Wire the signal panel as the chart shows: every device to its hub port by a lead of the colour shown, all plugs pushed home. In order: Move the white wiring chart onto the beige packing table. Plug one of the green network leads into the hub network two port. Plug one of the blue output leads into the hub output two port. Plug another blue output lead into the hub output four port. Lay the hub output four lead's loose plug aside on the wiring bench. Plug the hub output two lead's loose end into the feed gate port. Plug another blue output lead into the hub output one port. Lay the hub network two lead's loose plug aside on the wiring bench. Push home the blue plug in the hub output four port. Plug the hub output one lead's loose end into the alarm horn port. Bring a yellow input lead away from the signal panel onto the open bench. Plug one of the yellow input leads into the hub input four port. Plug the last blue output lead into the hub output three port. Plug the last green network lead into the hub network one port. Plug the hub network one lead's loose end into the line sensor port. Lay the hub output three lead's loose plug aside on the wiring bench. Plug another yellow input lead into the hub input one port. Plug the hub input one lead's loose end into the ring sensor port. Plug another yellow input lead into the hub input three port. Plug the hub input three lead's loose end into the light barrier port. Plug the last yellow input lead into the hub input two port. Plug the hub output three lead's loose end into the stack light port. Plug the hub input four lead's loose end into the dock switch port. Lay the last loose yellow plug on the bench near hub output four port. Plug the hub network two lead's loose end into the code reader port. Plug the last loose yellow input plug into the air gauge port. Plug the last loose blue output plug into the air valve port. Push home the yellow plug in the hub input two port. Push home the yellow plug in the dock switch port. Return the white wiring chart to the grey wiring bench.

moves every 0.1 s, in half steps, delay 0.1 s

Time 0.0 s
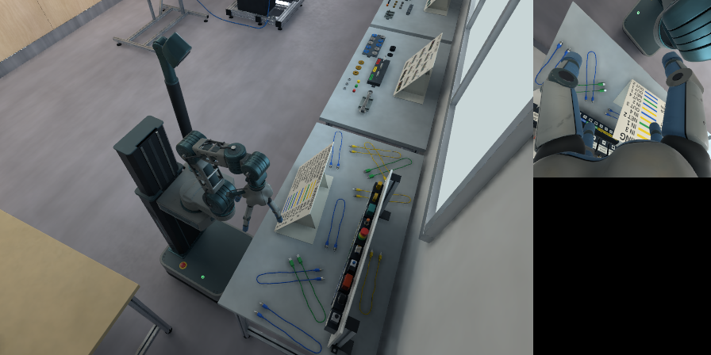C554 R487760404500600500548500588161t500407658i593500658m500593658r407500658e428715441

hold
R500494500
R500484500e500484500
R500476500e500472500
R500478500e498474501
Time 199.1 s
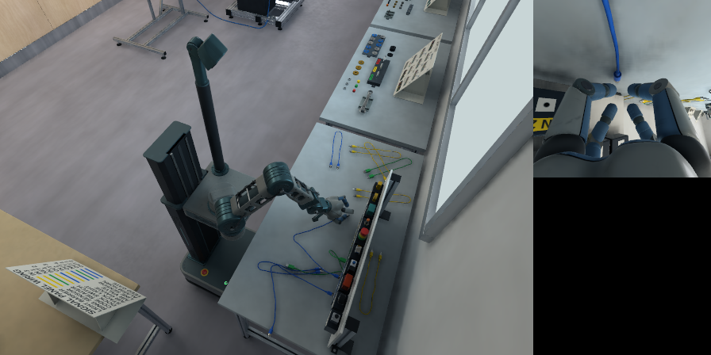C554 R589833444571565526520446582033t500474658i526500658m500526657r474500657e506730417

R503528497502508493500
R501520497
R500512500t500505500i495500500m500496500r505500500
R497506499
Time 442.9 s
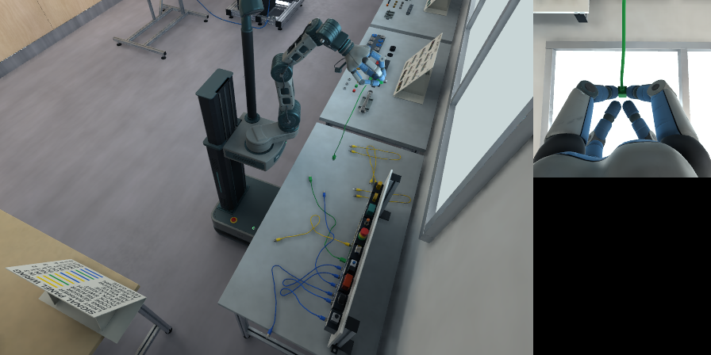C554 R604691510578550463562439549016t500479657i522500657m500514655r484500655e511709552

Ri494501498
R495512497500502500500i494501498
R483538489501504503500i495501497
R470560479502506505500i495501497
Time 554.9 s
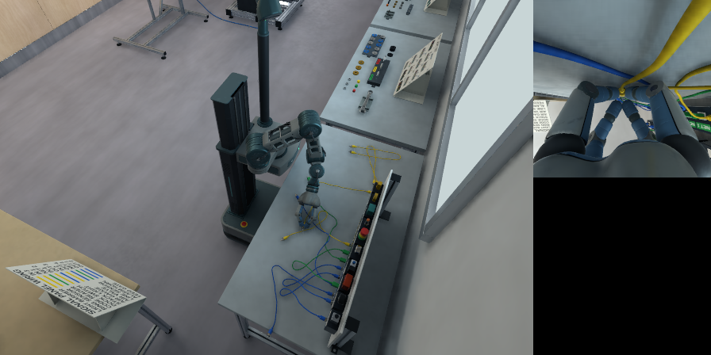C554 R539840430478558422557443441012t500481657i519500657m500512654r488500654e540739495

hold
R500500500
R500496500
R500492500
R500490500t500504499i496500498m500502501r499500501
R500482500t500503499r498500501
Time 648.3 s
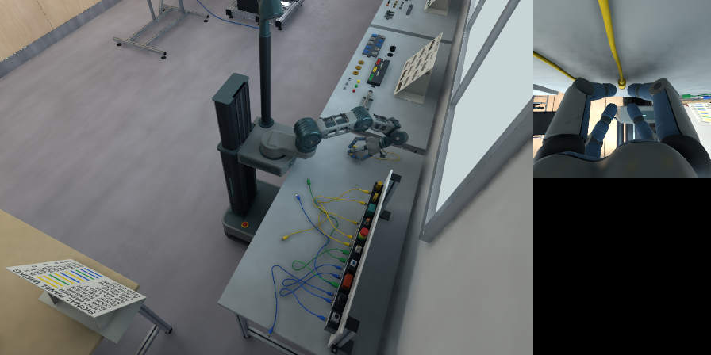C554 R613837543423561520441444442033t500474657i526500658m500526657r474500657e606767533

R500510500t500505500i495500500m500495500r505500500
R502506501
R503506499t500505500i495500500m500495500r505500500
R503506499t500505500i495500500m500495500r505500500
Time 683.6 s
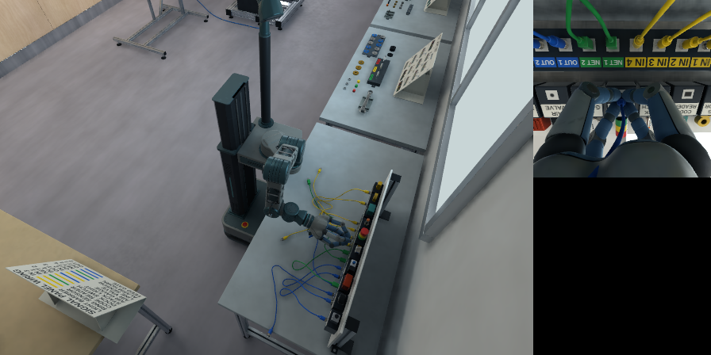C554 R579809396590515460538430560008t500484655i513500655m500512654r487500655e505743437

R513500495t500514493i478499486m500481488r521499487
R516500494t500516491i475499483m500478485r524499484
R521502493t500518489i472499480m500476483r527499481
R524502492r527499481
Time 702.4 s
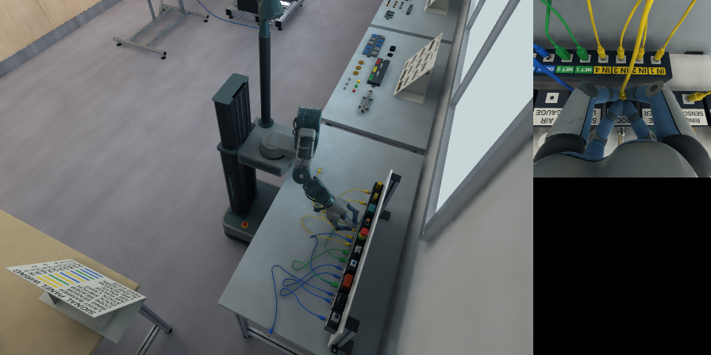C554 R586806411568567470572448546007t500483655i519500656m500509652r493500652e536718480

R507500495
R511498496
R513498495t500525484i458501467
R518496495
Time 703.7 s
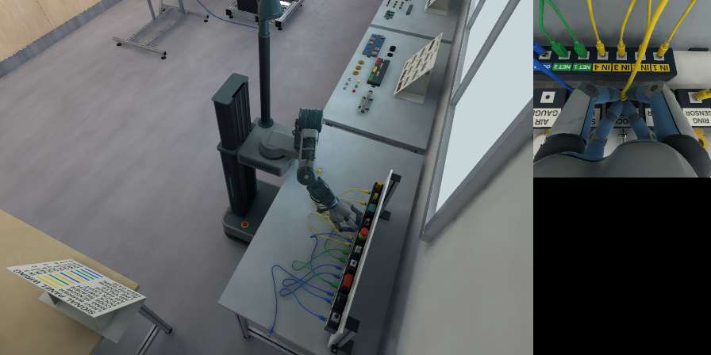C554 R589806409567568471573448545006t500484655i519500656m500509651r493500652e538718480

R503498499t500498500i502500500m500502500r498500500
R502498501t500496500i503500500m500504500r496500500
Ri502500500
R502500501i501500499
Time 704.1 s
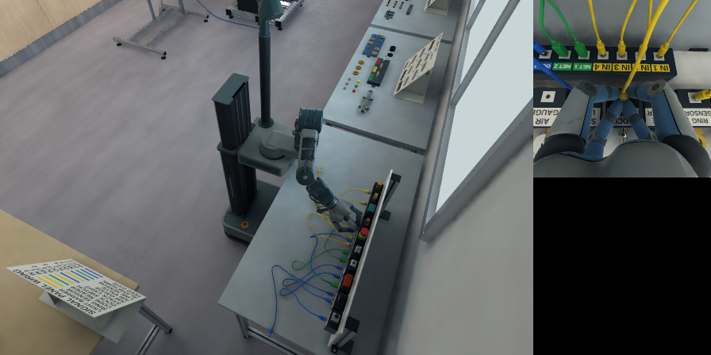C554 R589806409568567470572448546012t500481655i523500657m500511651r490500652e537718479

R501500503t500499500i501500499m500502501
R498500504
R493498505i499500500
R485496508i499500500
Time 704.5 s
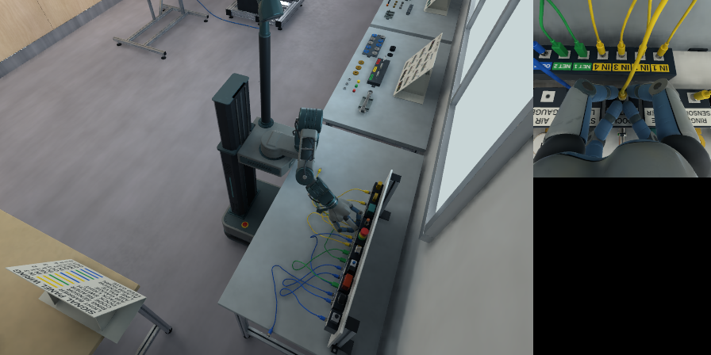C554 R589806409568567470572448546016t500479655i524500656m500513652r488500652e537718480

R477494511
R469488514
R453476519498498495500t500499501i501500501m500506503r492500503
R438464527495494491500t500497501i502500501m500509504r489500504
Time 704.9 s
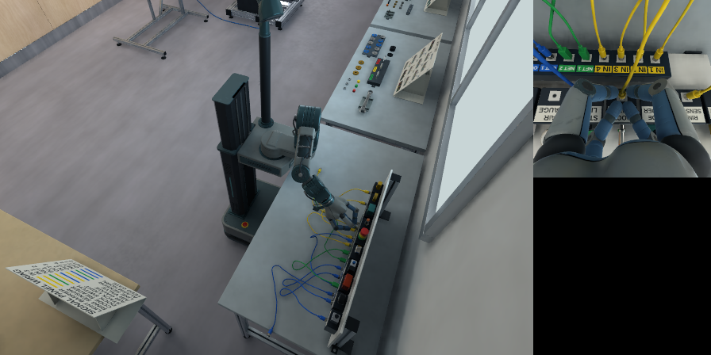C554 R584804412568567470572448546016t500478655i523500656m500514652r488500652e535717482

R426460542497488492500t500497502i502500501m500509505r489500505
R430460557499480493500t500497501m500507503r492500503
R445470567500472496500t500498501m500505502
R462480568502466501500i501500500
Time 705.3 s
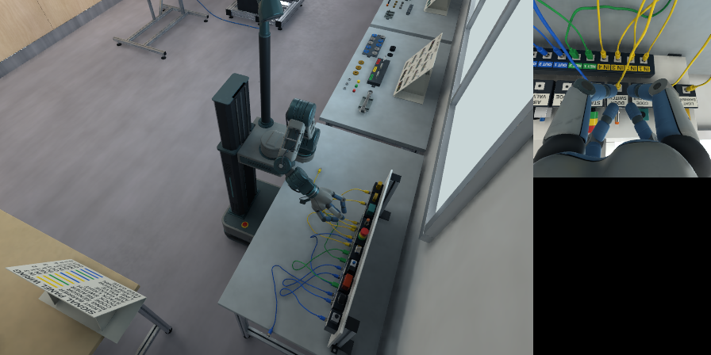C554 R570796421574563474565445553028t500475657i525500657m500523657r477500656e528714487

R477490565503460504500
R484494559503460504500
R488498556501460503500
R492500556501460503500
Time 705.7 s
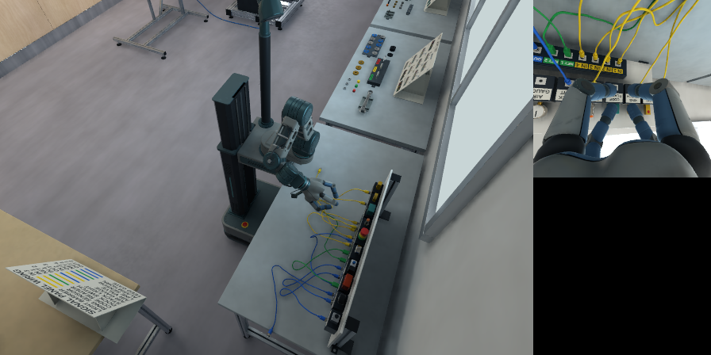C554 R564793435577564494550446567032t500474657i526500657m500525657r475500657e525713487

R494502557501460503500
R495506560502460505500
R495508564500460504500
R497510570500460504500
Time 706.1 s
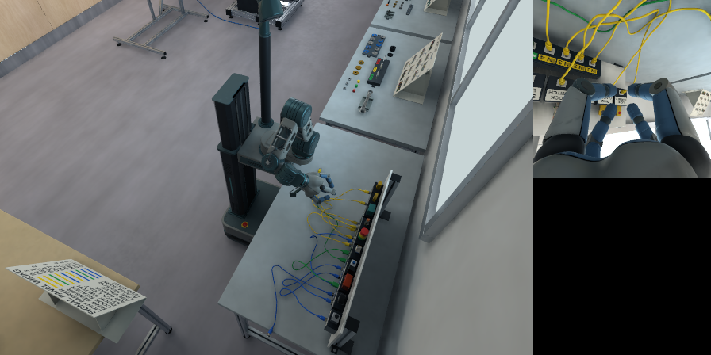C554 R563794448574566515531447579032t500474657i526500657m500525657r475500657e524714486

R497514574500462504500
R497518579499462506500
R499520580497462505500
R501522576497462505500
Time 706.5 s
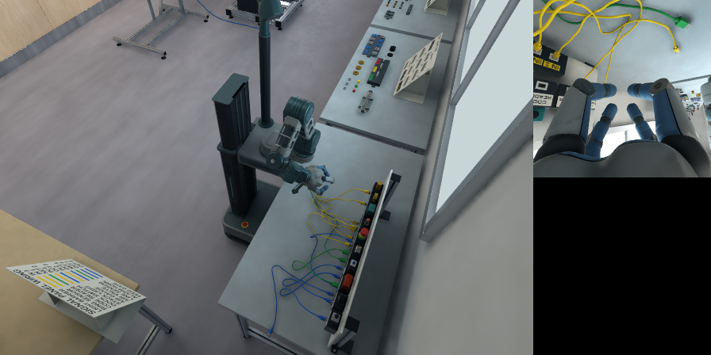C554 R562797464565568534510449585032t500474657i526500657m500525657r475500657e527713489

R502526574496462507500
R502532574496462507500
R503536577496462507500
R504540578495462506500
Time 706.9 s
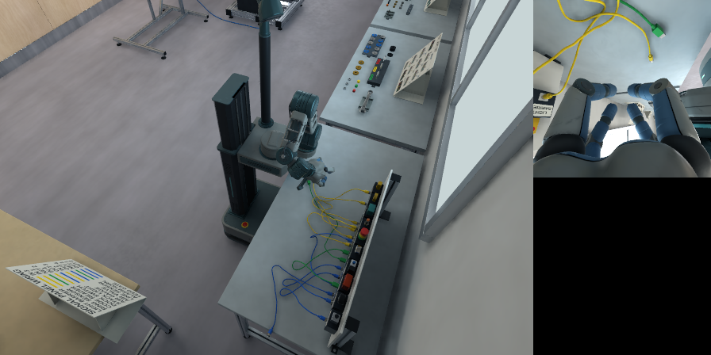C554 R562803481551571548487451586032t500474657i526500657m500525657r475500657e533713498

R505546576495466506500
R506550574496472505500e515512543
R508558571498474504500e499530538
R510568571499476502500e489546532
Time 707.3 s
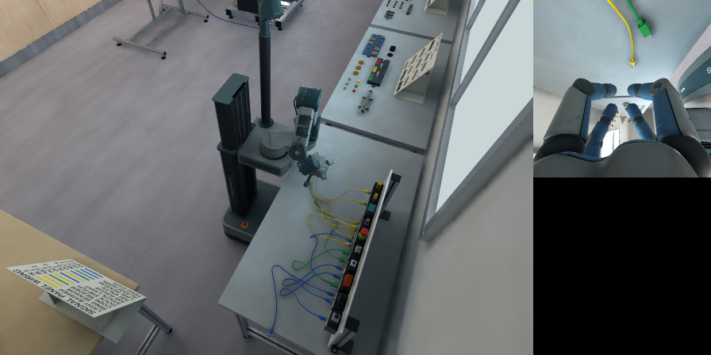C554 R562812497536574557468452582032t500474657i526500657m500525657r475500657e537714507

R510570565499482502500e488544525
R510562552497488501500e494536517
R507542532497494501500e497520510
Re500506504
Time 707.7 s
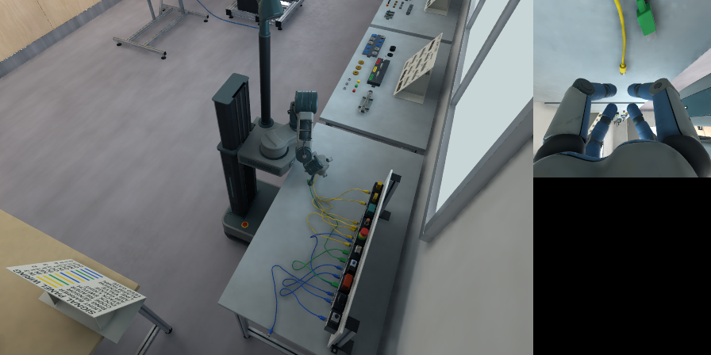C554 R564827511528574562457452577032t500474657i526500657m500525657r475500657e535723511

R501502503
hold
hold
R502508501505500498500
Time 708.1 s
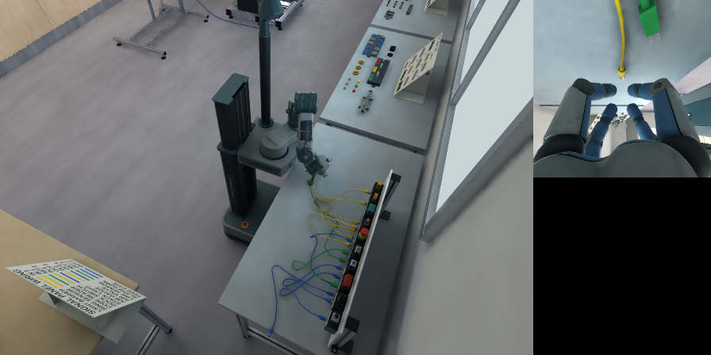C554 R564829513527574561457453577032t500474657i526500657m500525657r475500657e535724512

R503524504517500493500
R503534504523500489500
R501534503523500489500
R501530503515500492500
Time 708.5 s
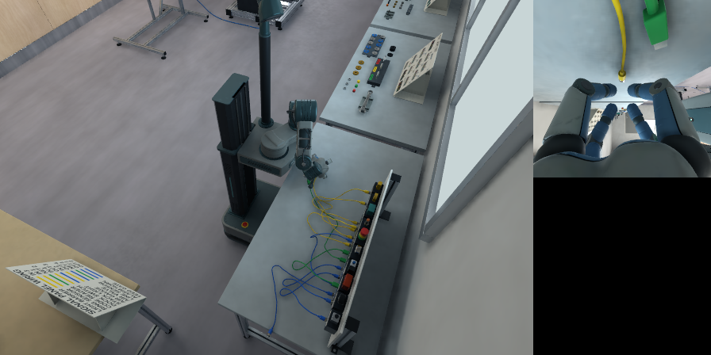C554 R565833514530567568454447572032t500474657i526500657m500525657r475500657e535731504

R501526503
R499520502
R500512500500502500500t500501500i499500500m500499500
R499508497t500505500i496500500m500495500r504500500
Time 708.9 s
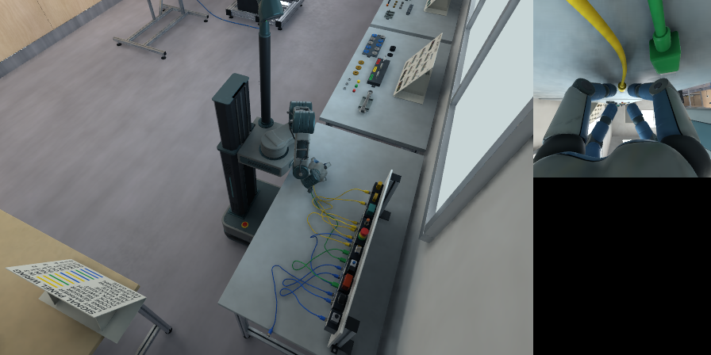C554 R565839514532561573452444568032t500474657i526500657m500525657r475500657e533739498

R499506497
R499506497t500505500i496500500m500495500
R499506497t500505500i496500500m500495500r504500500
R499506497t500499500i502500501r504500501
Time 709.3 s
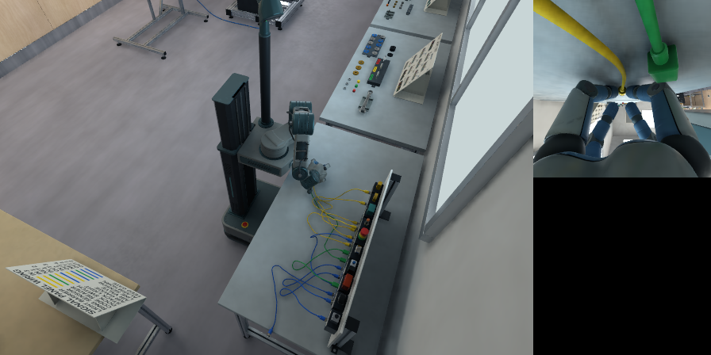C554 R565840514533560573453444568023t500479657i521500657m500521657r478500657e533740497

hold
Rt500503499i498500499m500497499r502500499
Rt500506498i493500497m500494496r505500496
hold
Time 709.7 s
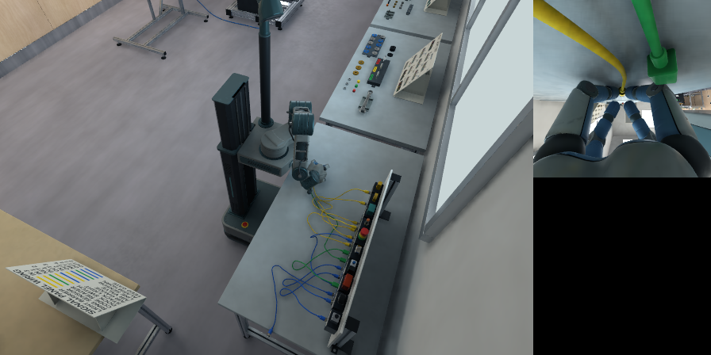C554 R565840514533560573453444568018t500480657i520500657m500517657r482500658e533741497

hold
Rm500498499
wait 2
R500500500
R500496500
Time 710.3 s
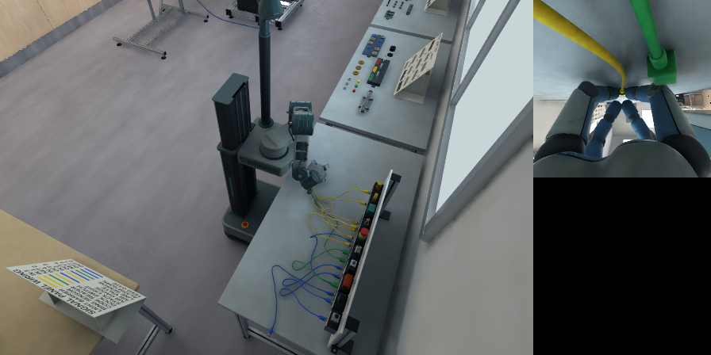C554 R565840514533560573453444568012t500481657i519500656m500512654r486500654e533741497

R500494500
R500492500t500504498i496500498m500502501r498500501
R502486501t500503499i497500499m500503502r497500502
R501476503500502500500
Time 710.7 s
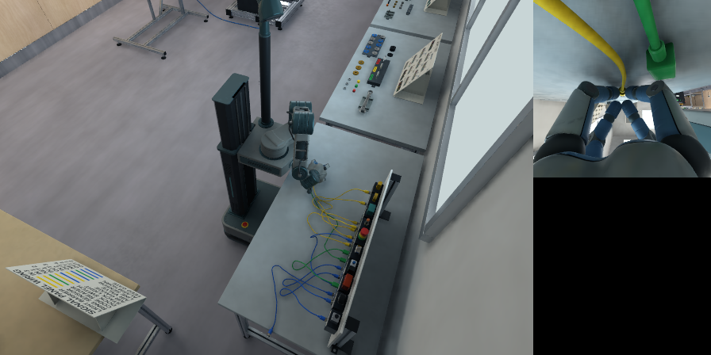C554 R565839514533561573453444568012t500481657i520500657m500512654r485500654e533740498

R497462501500506500500
R493448496500512500500
R486436484500516500500
R480430472500522500500
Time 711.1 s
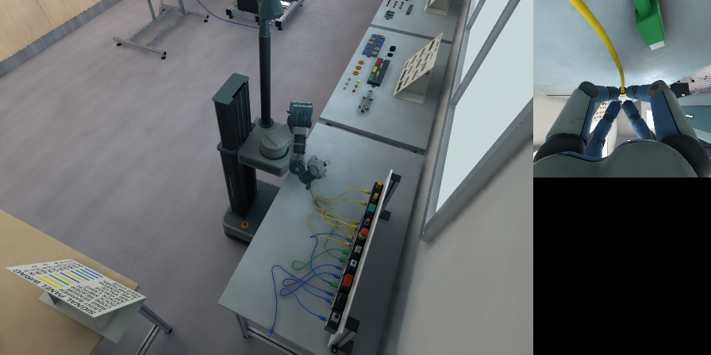C554 R564830513537561570457444571014t500482657i521500657m500514656r483500656e531733501

R475430464500526500500
R473434456500526500500t500504498i494500497m500499499r501500499
R474438449502528501500i493500497m500498499r502500499
R476440444503528499500i492500497m500497499r503500499
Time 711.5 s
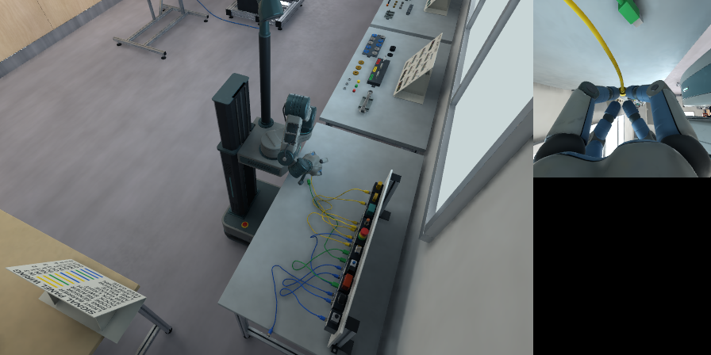C554 R559815504549562561472445579013t500482657i521500657m500514655r484500655e527724506

R478444440501530498500t500504498
R482448438501532498500
R483452434503536499500e494476471
R485456430503538499500e496472467
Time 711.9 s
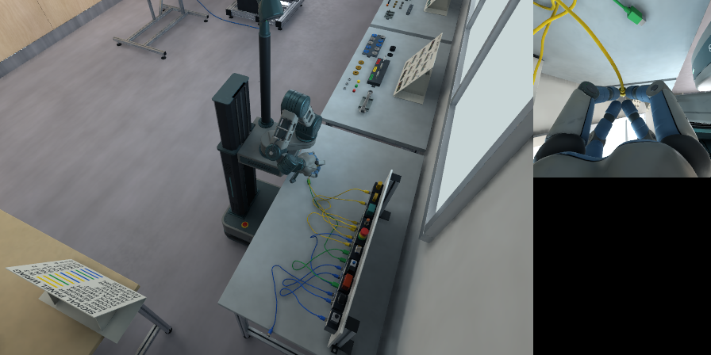C554 R555803492561563548491445583011t500482657i521500657m500512655r486500655e524719505

R487462427501538498500e493476465
R488466425501536498500e491480464
R489472423501536498500e487486463
R488476421501534498500e484490463
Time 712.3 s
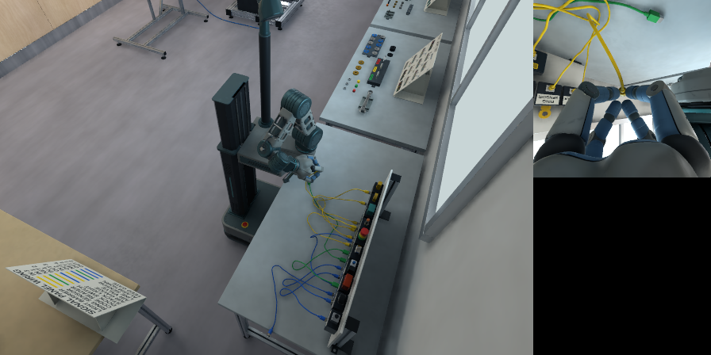C554 R553795475572563530514445582011t500482657i521500657m500512655r486500655e524713498

R486480420499532497500
R484484419499532497500
R484486419500532496500
R484490419500532496500
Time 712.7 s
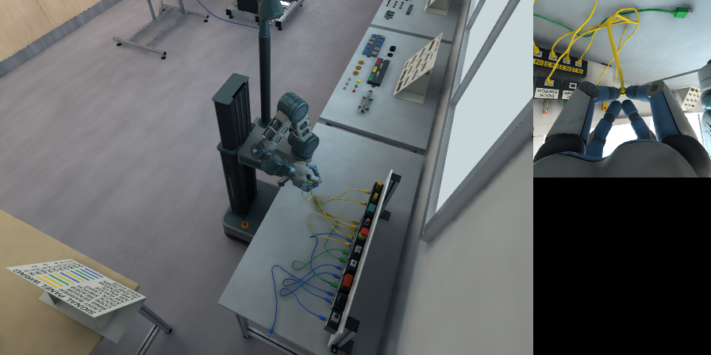C554 R550791458578562512532444577011t500482657i521500657m500512655r486500655e520712491

R484492419499530497500
R483494421499528497500
R484496419499526497500
R482496418499522497500
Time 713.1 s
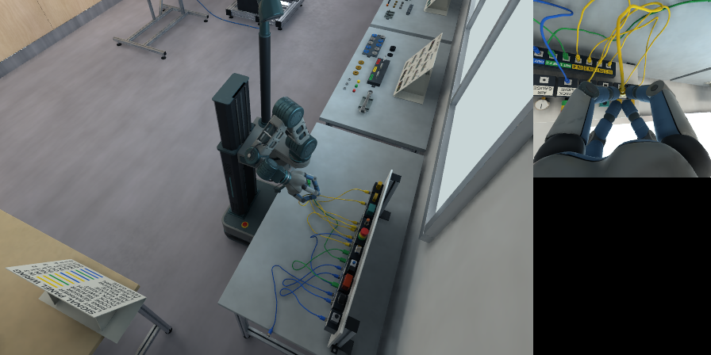C554 R547789440580560496546443568011t500482657i521500657m500512655r486500655e515713485

R482496418497520496500
R480496417497520496500
R482498418499518497500
R483498416499516497500
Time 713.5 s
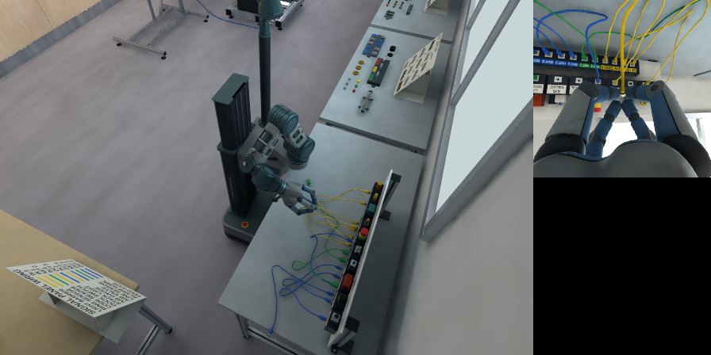C554 R543788422580558485554442561011t500482657i521500657m500512655r486500655e510715478

R483498416497514496500
R483498416497514496500
R485498417497514496500
R487498418497512496500
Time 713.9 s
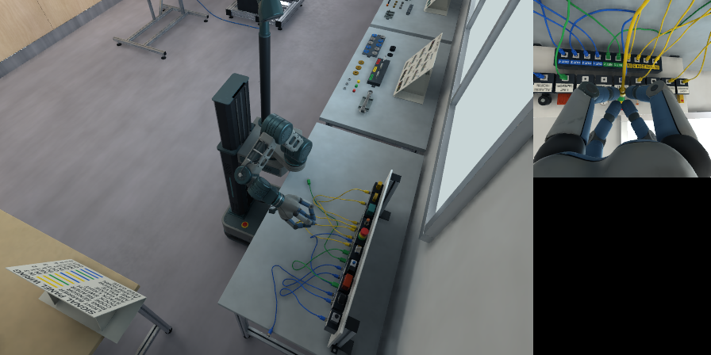C554 R539787404579557477558441556011t500482657i520500657m500512655r486500655e505719469

R488498416497512496500
R488500414497512496500
R493502414495510496500
R496502413495508496500
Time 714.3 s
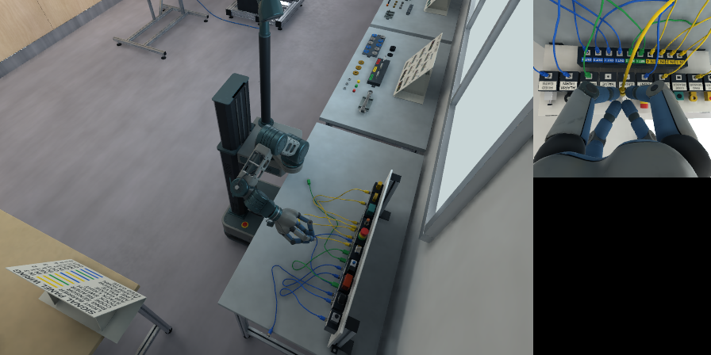C554 R536787386579554470561440552011t500482657i520500657m500512655r486500655e500724459

R502504414496508494500
R507508417496508494500
R519512420495508491500
R532514425493506488500
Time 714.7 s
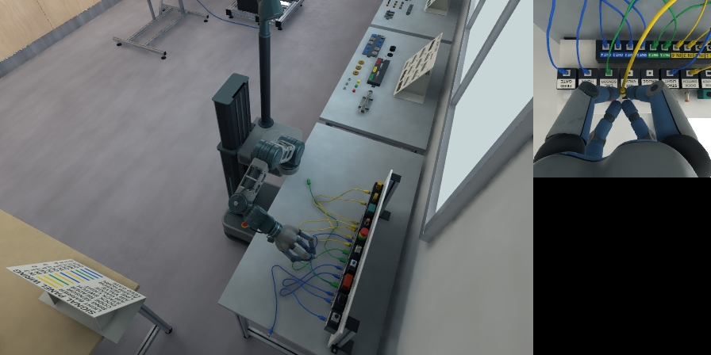C554 R537788368579550465561438550011t500482657i520500657m500512655r486500655e495732447

R544520437489504481500
R550526453485502472500
R551532465486502473500
R550538471491502482500
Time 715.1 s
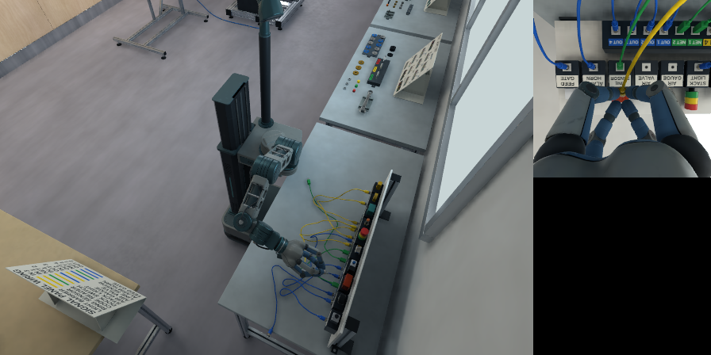C554 R546792356585534461552433554011t500482657i520500657m500512655r486500655e494742437

R546536478495500493500
R536532486496500498500
R520522492
Rt500503499i495500498m500502500r498500500
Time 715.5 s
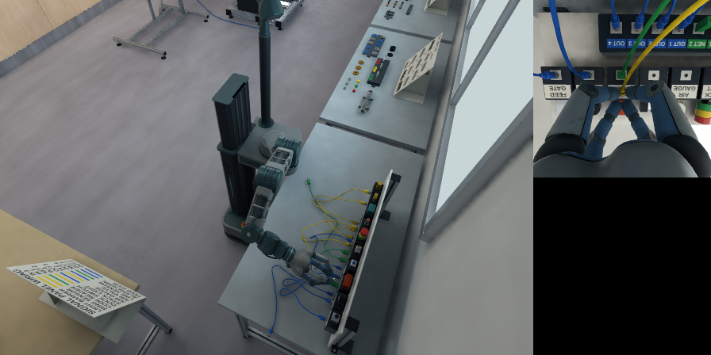C554 R554799351587528460548432556011t500482657i520500657m500512655r486500655e497751432

Rt500502499i496500498m500503501r497500501
hold
hold
R501506498t500503499
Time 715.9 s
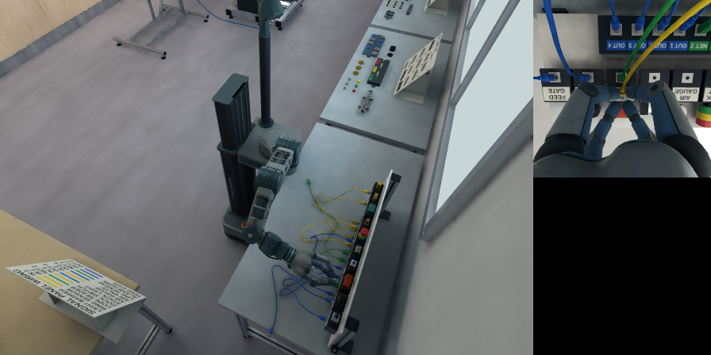C554 R554799351587528459548433556014t500482657i521500657m500514655r484500655e498752431

R503514495501502503500
R503514495503502504500t500502499m500501500
R504508497t500499500i498500499m500504501r497500501
R501504498t500497500i501500500m500507502r495500502
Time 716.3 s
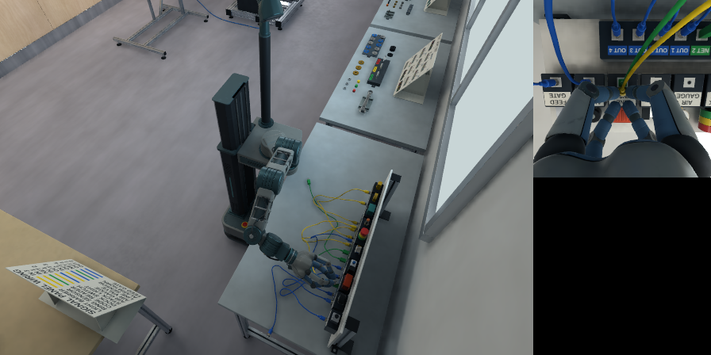C554 R555802350586530459550433555014t500481657i521500657m500515655r483500656e498753431

Rm500507502
R501504498t500498500
R503504499
hold
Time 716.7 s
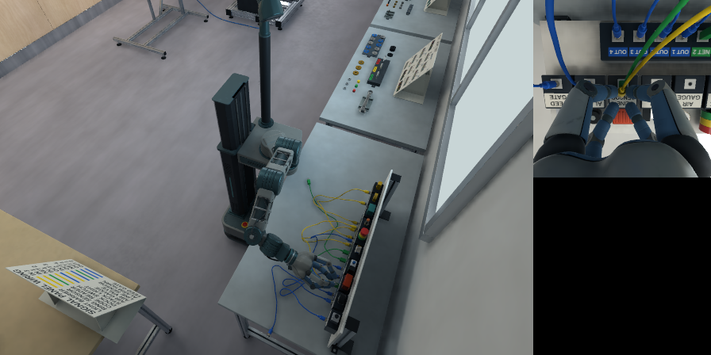C554 R555802350586530459550433555025t500478657i522500657m500521657r479500657e498753431

Ri501500501
hold
hold
hold
